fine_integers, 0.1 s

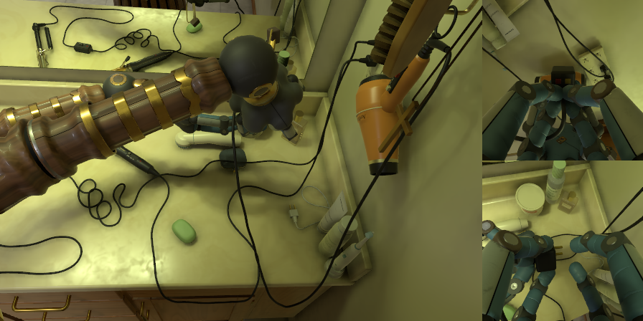R 779 -194 309, 54 -15 -83, -58 -78 -23, 40, tips 0 -32 180, 28 0 178, 0 28 178, -36 5 180. L 777 -140 292, 15 -99 0, 95 15 -27, 3, tips 0 12 176, 11 0 175, 0 -11 175, -12 0 175. Base. Camera 266 -212 852, 56 8 -82, 28 -96 10
77911,-19378,30890,-27829,10204,-9067,3970,0,-3167,17978,2835,-46,17779,-12,2763,17801,-3552,549,18041,77654,-13957,29179,9371,14569,-12982,272,0,1170,17600,1096,0,17543,27,-1061,17535,-1179,-6,17530,0,0,0

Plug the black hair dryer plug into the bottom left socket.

77922,-19387,30899,-27822,10220,-9054,4037,0,-3267,17978,2847,-46,17776,-12,2774,17798,-3652,549,18041,77680,-13956,29196,9373,14565,-12982,0,0,-716,16310,-1691,-14,15542,25,1706,15514,1601,-15,15508,13,-18,-5
